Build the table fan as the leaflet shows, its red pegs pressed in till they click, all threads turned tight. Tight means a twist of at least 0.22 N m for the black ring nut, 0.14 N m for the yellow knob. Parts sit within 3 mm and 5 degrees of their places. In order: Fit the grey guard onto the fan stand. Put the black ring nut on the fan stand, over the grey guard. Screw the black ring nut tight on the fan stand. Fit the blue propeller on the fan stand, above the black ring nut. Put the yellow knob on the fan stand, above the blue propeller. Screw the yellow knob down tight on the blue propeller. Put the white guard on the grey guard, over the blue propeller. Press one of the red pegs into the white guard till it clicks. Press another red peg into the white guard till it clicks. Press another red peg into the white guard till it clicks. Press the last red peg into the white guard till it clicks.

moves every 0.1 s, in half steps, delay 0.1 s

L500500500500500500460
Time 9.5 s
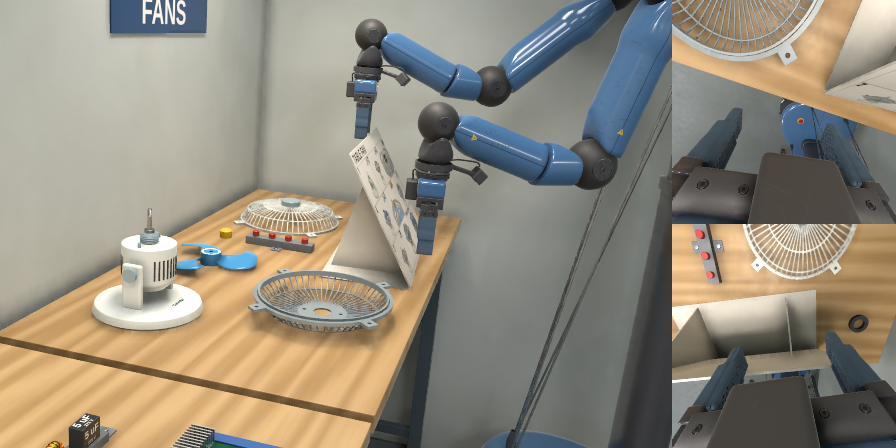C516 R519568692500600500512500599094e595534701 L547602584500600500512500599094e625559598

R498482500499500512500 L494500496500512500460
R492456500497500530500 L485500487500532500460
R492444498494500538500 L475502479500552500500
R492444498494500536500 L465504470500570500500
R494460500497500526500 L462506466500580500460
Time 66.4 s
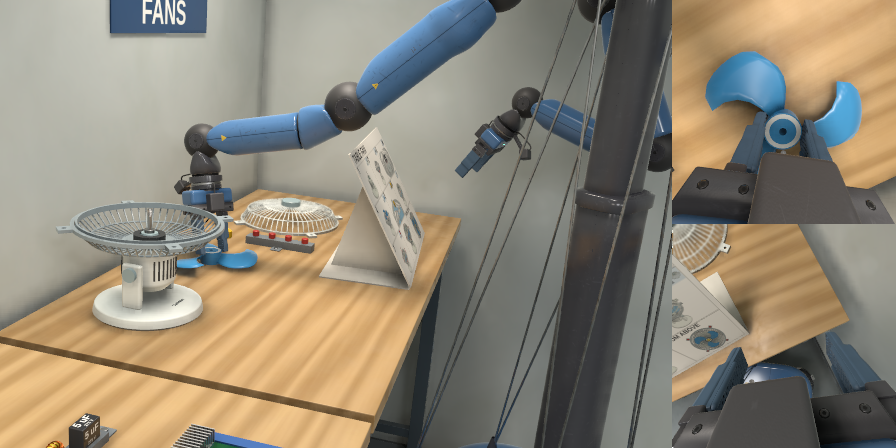C516 R590590719452583529551500586094e685559661 L441624621515597480419500441042e508544619

L454402491512508506500
L445394485511512509500
L448396479509514509500
L452394471505516511500
L459394463504518512500
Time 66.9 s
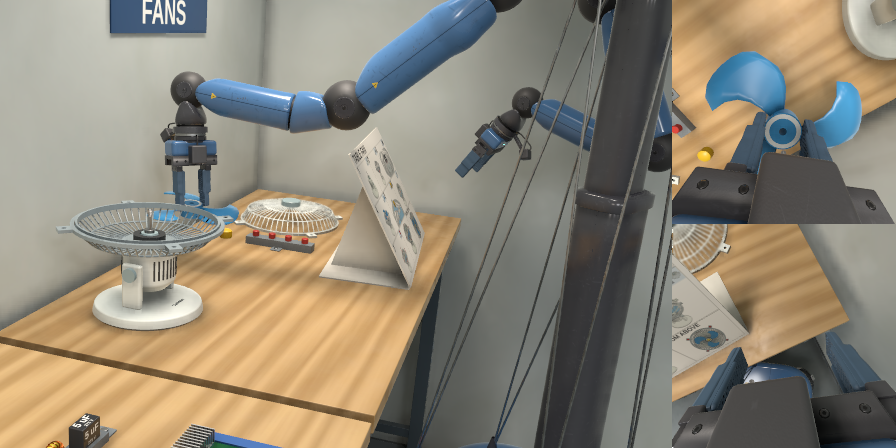C516 R590590719452583529551500586094e685559661 L430598618507599488414499448042e505541616

L463408443498518511500
L470426421494516509500
L481456398492510503500
L492482383490506497500
L501494378491506494500
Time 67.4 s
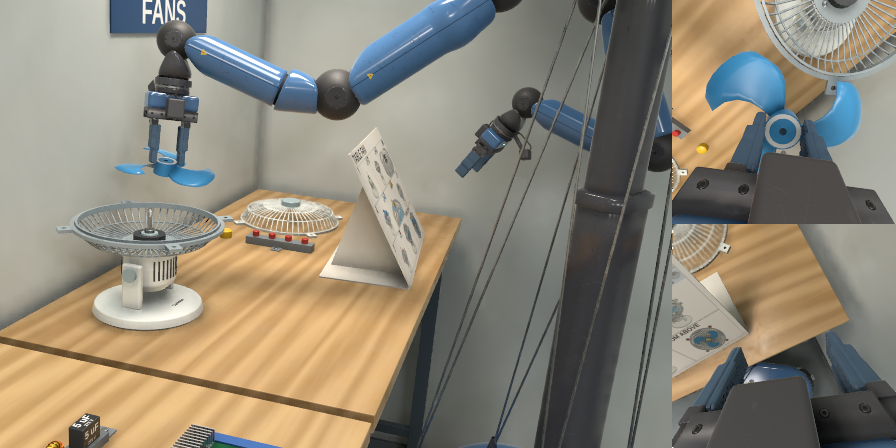C516 R590590719452583529551500586094e685559661 L421575599496599486408491462042e500536608

L508496378493506493500
L517496379491506491500
L523498382493506490500
L528498386493506490500
L530500395494506492500
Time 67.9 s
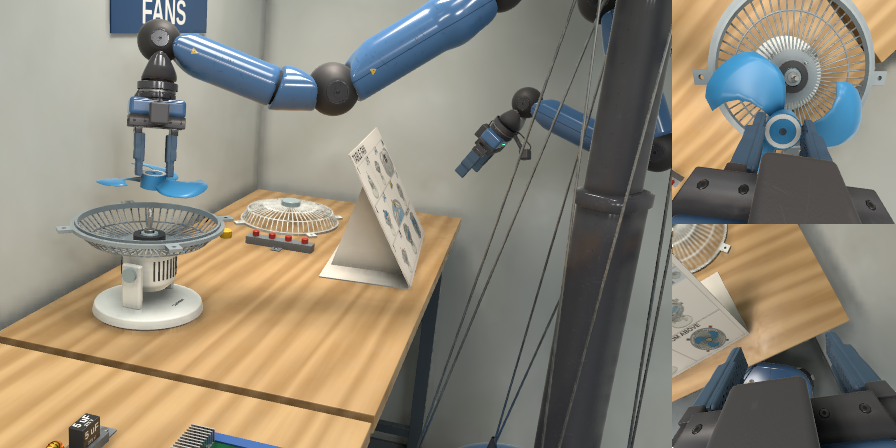C516 R590590719452583529551500586094e685559661 L423575565503598479405496468042e499532593

L522512428495504494500
L512520462
L505514486499500498500
hold
hold
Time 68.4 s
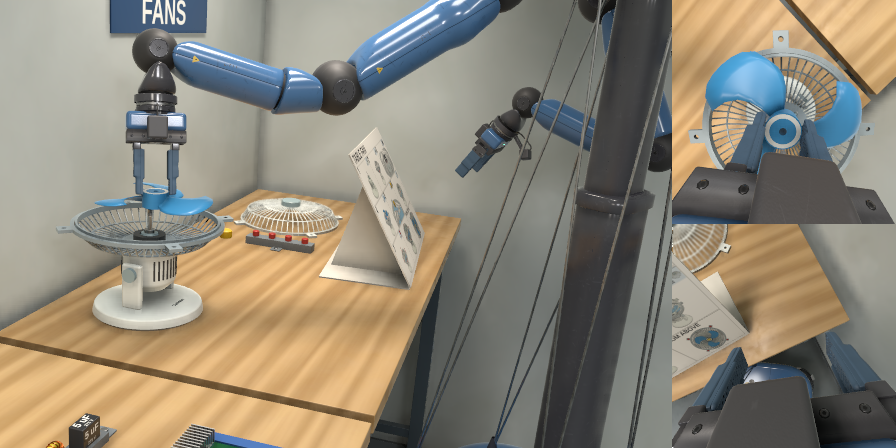C516 R590590719452583529551500586094e685559661 L428578548507597476404500471042e500531586

hold
L491500514
L481502528
L483504527500502500500
L488504518
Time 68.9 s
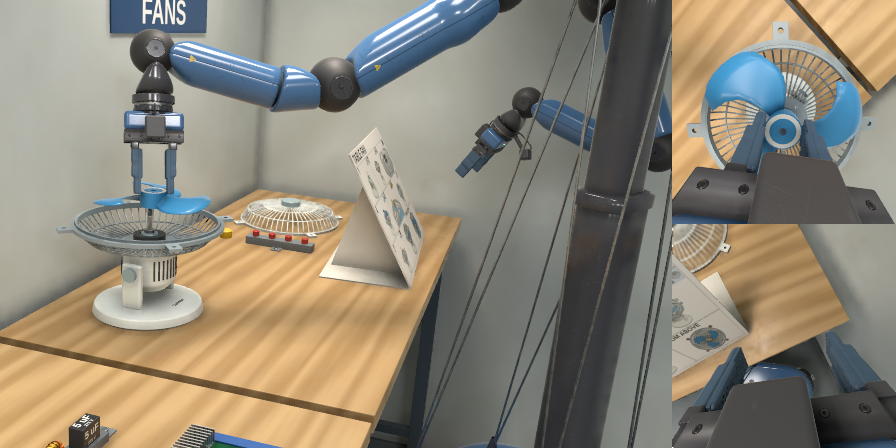C516 R590590719452583529551500586094e685559661 L426578551507597476404500471042e498530587

L494504509
L500506503
L500510500
L500512500
L500512500
